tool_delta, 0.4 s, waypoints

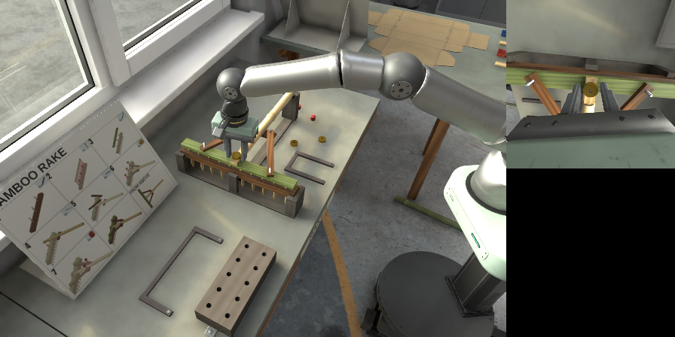R -46 744 771, 0 100 0, -95 0 30, 33. Camera 878, 0 72 69, 100 0 0

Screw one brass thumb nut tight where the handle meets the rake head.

R500496500500500510505
